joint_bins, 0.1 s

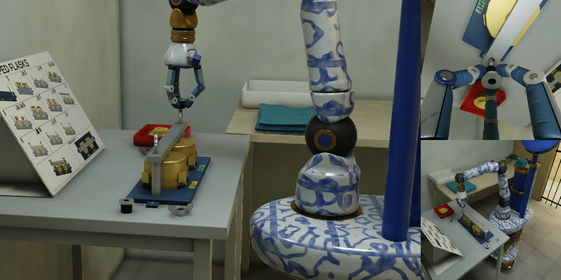R joints 20 4 -6 101 1 74 -24, 413 -162 157, 3 -1 -100, 100 -3 3, 17, tips 0 -16 146, 15 8 145, -14 8 146. Torso joints 361. Base. Camera 222 1305 420, 8 -97 -24, -100 -8 2

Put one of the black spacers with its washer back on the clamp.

128 128 128 129 128 127 128 4 128 128 128 128 128 128 128 128 128 128 128 128 128
